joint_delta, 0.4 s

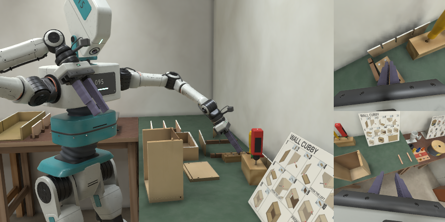R joints 141 74 -105 128 -81 81 40, 431 -267 382, 56 15 -82, 26 -97 0, 40. L joints 73 74 -96 90 -124 42 53, 561 519 58, 55 18 -82, 32 -95 0, 4. Torso joints 389. Base. Camera 1190 -973 577, -57 80 -20, 82 58 -2

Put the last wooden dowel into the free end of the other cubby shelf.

L508504505507508512492496
